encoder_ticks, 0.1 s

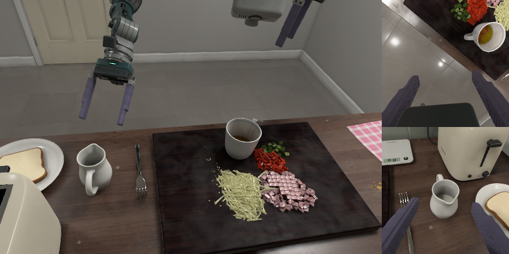R joints -21 47 16 110 20 -44 -144, 386 -447 152, 78 -29 -56, -34 -94 0, 80. L joints 87 18 -67 104 94 -103 132, 295 13 298, 0 -16 -99, 71 -69 11, 80. Torso joints 727. Camera 881 -352 578, -71 17 -69, 17 98 7
1806,2583,2229,3301,2270,1545,415,80,3043,2257,1290,3233,3118,875,3546,80,727

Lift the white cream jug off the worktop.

1892,2577,2145,3173,2266,1625,397,80,3043,2257,1290,3233,3117,875,3546,80,727
